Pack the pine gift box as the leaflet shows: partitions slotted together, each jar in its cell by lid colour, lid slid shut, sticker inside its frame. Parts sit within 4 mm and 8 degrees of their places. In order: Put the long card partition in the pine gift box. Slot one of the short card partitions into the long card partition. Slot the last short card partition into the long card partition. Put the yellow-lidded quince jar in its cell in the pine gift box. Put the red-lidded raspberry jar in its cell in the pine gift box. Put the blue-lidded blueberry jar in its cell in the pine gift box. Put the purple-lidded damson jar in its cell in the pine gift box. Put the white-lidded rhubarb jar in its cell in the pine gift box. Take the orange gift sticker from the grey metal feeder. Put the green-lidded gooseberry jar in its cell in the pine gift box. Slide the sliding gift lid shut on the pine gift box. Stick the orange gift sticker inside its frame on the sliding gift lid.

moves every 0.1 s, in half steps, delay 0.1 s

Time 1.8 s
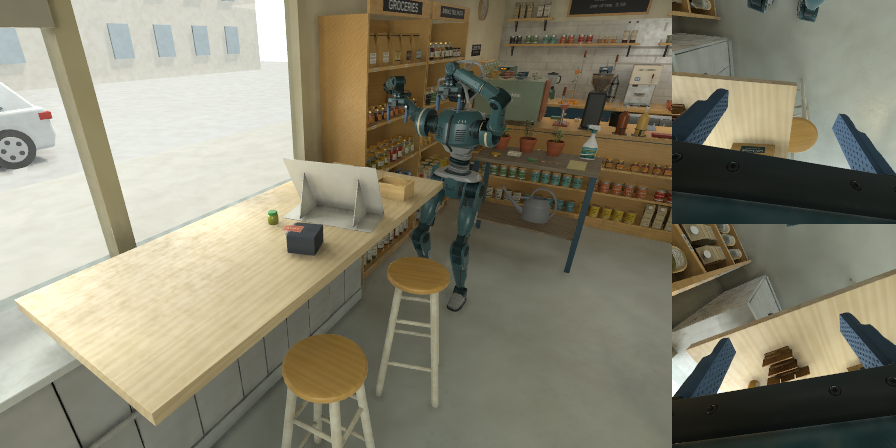C525 R589605828500600500572500431110e590564902 L651587790500600500573500432110e703566747

B526527489
B530530487
B533532486
B534534485
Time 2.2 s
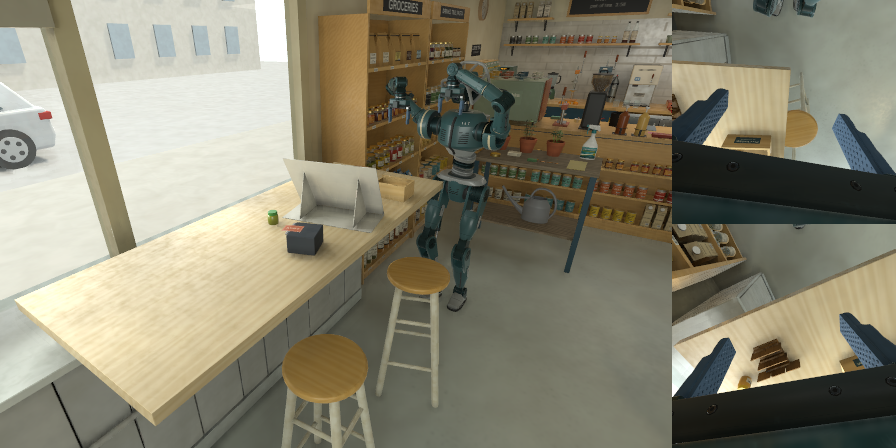C525 R589605814500600500570500429110e592564890 L650587774500600500571500429110e700566731

B534534485
B535534485
B534533485
B531531486
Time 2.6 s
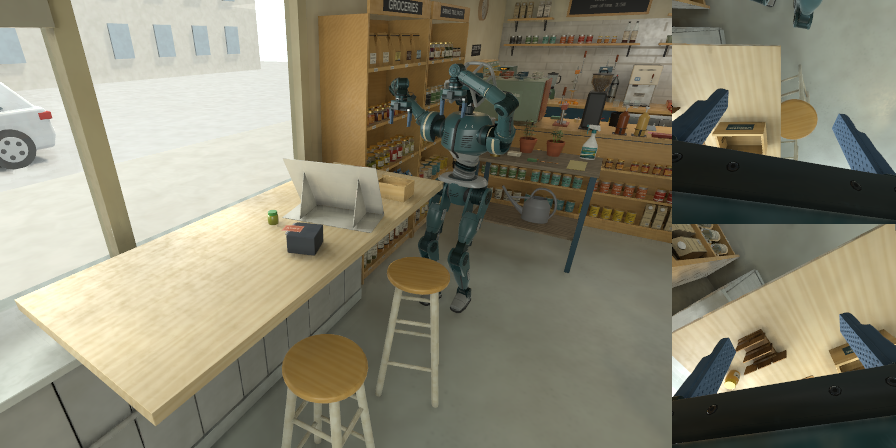C525 R588605797500600500567500425110e595564873 L647587754500600500568500426110e695566709

B527528488
B524524490
B520520492
B514514494
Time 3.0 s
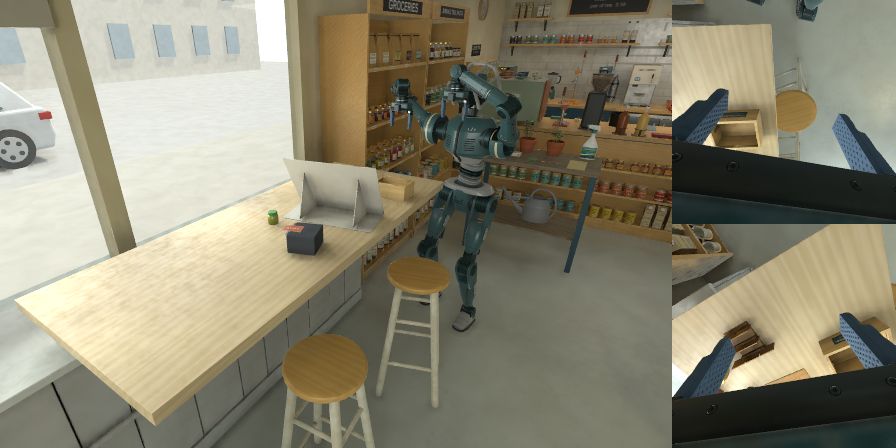C525 R587605784500600501564501423110e596563859 L644587739500600500565500424110e690566691

B508508496
hold
hold
hold
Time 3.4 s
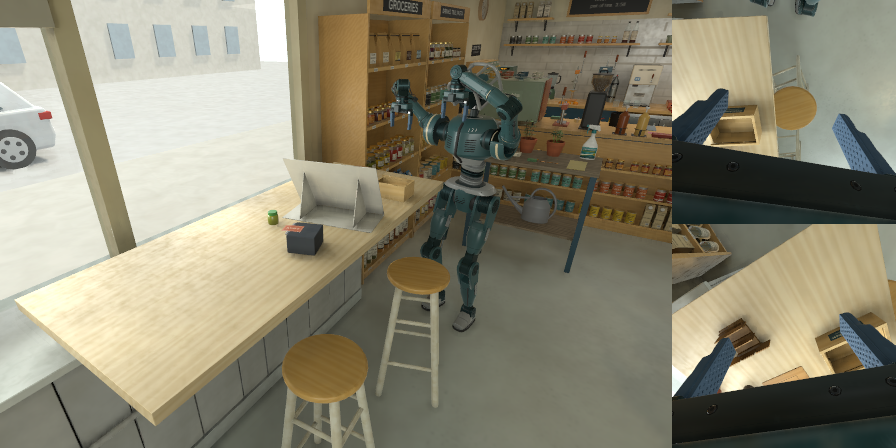C525 R586605781500600501563501422110e596563854 L643587735500600500564500423110e688566685

hold
hold
hold
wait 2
R498500502500502500500
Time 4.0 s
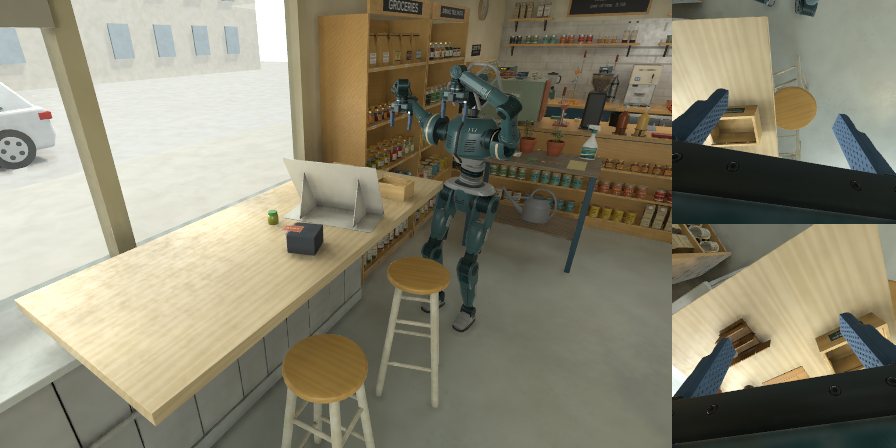C525 R586605781500600500563500423110e596563854 L643587736500600500564500423110e688566686

R494498506498504500500
R488494512496508500500
R481492517496512502500e507504518
R475492523494516502500e513504523
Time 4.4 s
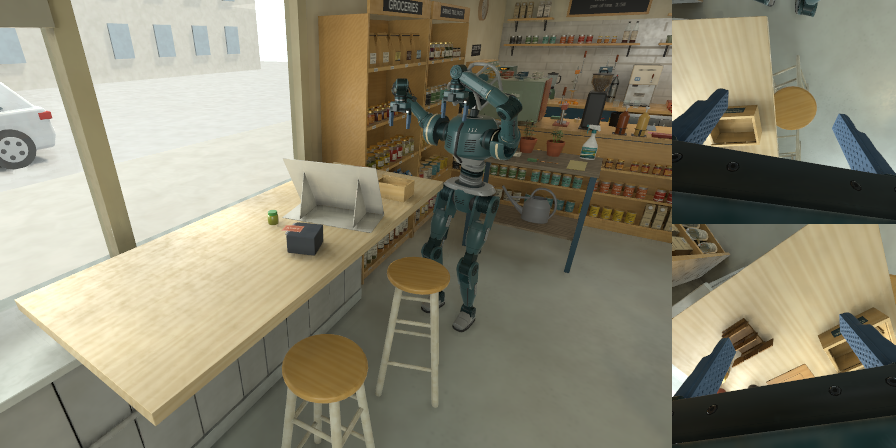C525 R584604783500600499560499420110e596564856 L643587735500600500564500423110e688566686

R471490527492520500500e513508529
R467490535492522500500e513514535
R462490543490526500500e512518539
R460492546488530500500e514522543
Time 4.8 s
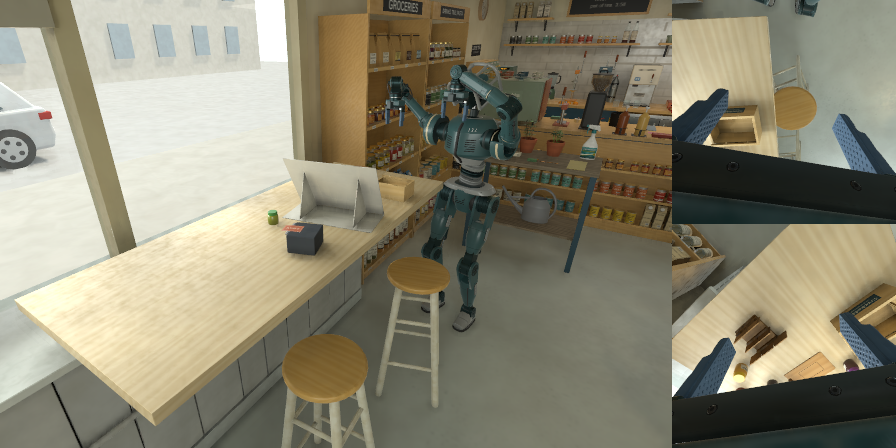C525 R578602790499600493546494412110e599566862 L643587735500600500564500423110e688566686

R458494550486532497500e514526545
R458498556486532495500e514532547
R456504560484534495500e512540547
R456510562484534493500e510546544
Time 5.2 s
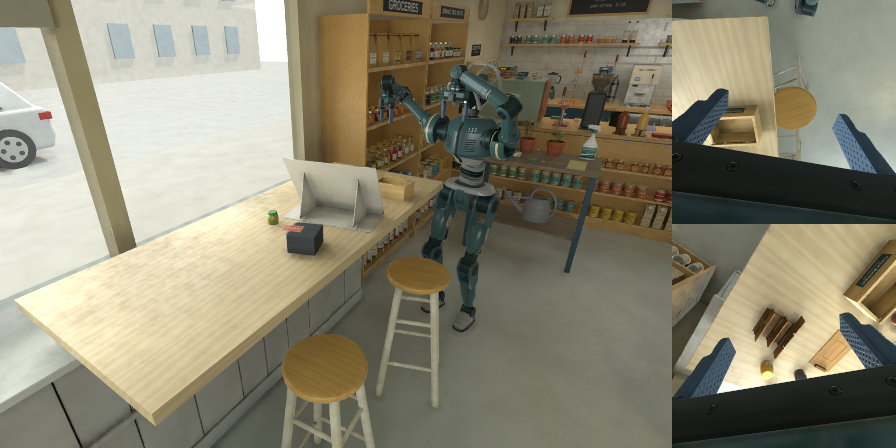C525 R568602801499598482523483404110e602572872 L643587735500600500564500423110e688566685

R458516560482534489500e508550542
R460524556482534487500e506554538
R462534553483532485500e501560534
R462542547483530483500e495564528
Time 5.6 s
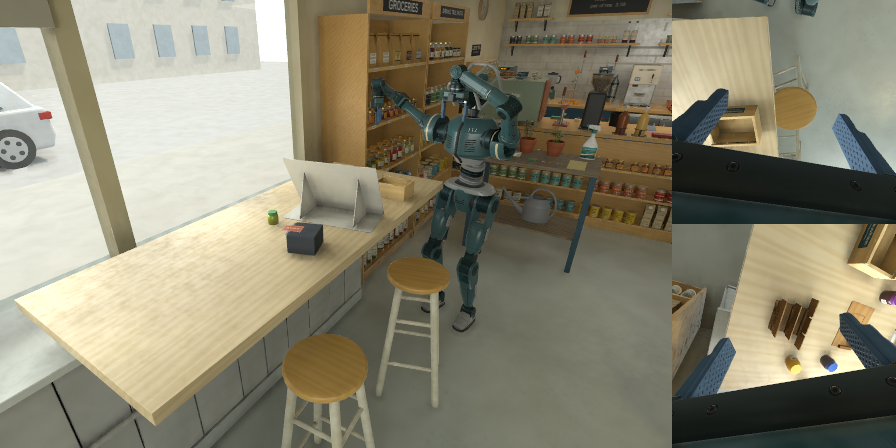C525 R559606814501595469496469405110e604584882 L643587735500600500564500423110e688566685

R463550537483528481500e489566520
R465556523485524479500e484568511
R470558509487520477500e480564503
R472562497489516478500e470562493
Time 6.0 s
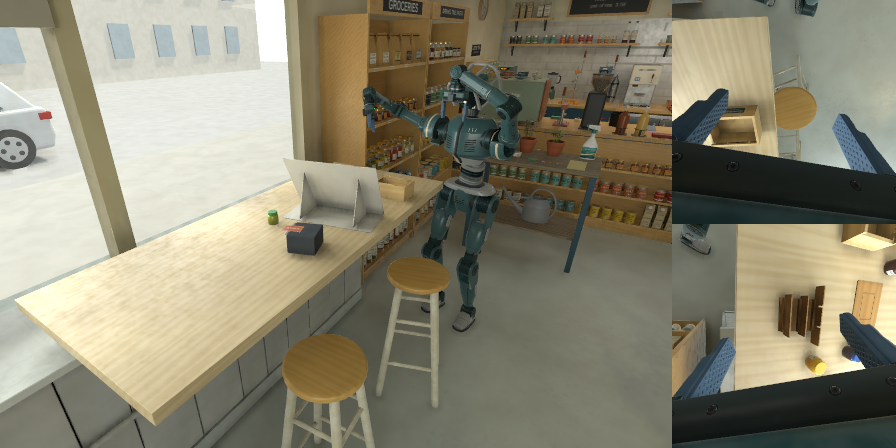C525 R551617821507589456472459413110e601599887 L643587735500600500564500423110e688566685

R475562483493514478500e466560487
R477560469495510480500e463552479
R480554457499506482500e459546468
R482548447501504482500e456540460 Le502498500
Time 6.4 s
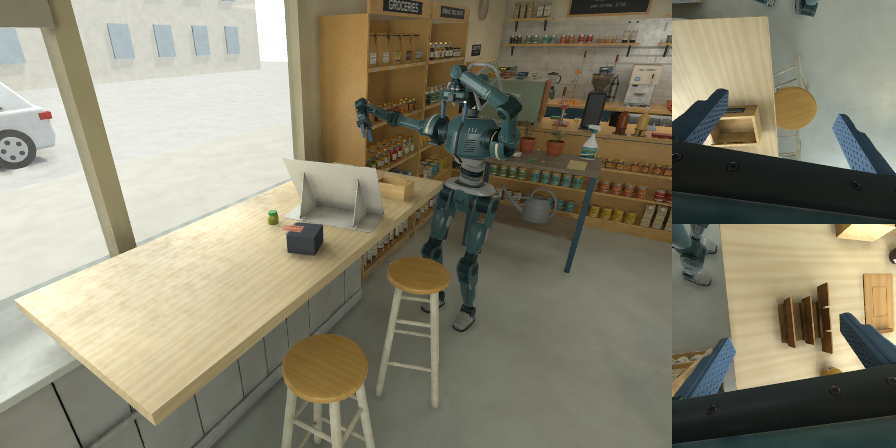C525 R546631816517585450457461418110e595612884 L643587735500600500564500423110e688566686

R484542441505502484500e454528456
R487534435508500488500e454518452
R491530434510500490500e456506450
R493520434512500494500e460496448 Le500502502
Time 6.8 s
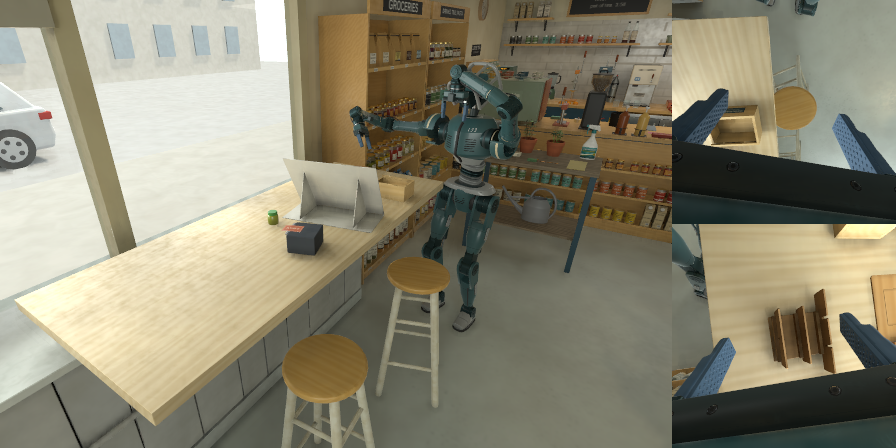C525 R543640803526585454453470417110e585619874 L643587735500600500564500423110e689566685

R492512440516500499500e462488448
R492506446518500501500e468478447 Le500502500
R492502450520500503500e472472447
R490496456520500507500e474466447
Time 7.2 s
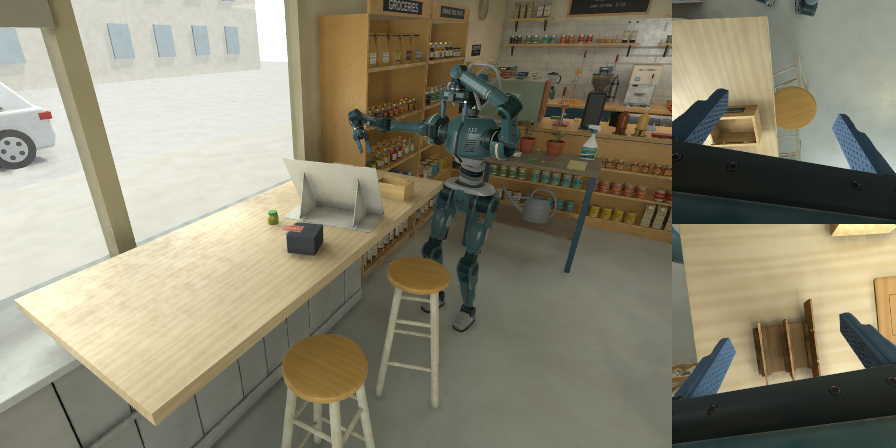C525 R541642789528590465452481414110e577616862 L643587735500600500564500423110e689566686

R490492462520502511500e480462453
R487486469522504513500e486460457
R487484477520504513500e490458462
R485482481518506513500e495458468
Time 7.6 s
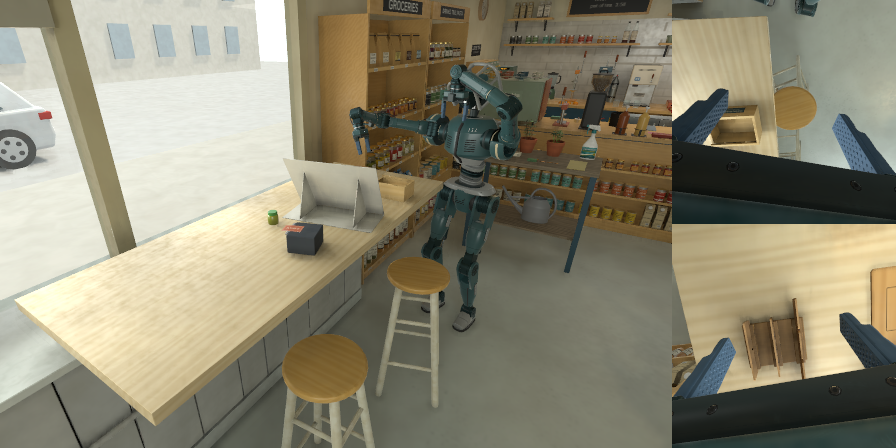C525 R539640782520596480452492413110e572608851 L643587735500600500564500423110e689566686

R486480487518506513500e497460470
R486478491517506515500e499460472
R486478495515506515500e503466480
R488480498512506512500e503470482
